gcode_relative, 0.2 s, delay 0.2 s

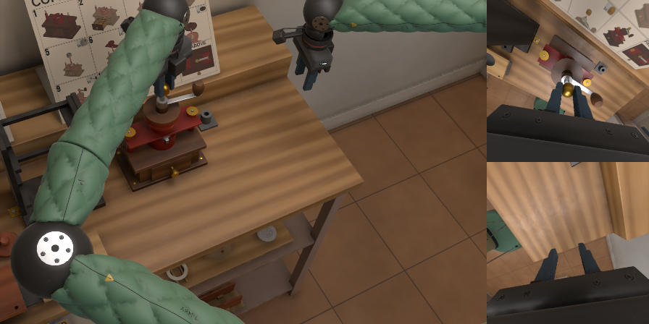R 826 -3 982, 0 0 -100, 100 -4 0, 41. L 826 343 1050, 0 -1 -100, 47 -88 0, 21. Camera -17 624 2065, 49 -30 -82, -36 -93 12

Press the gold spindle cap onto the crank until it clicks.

T2 G91 G1 X0.3 Y0.1 Z-0.4 A0.0 B0.0 C0.0 S12.3
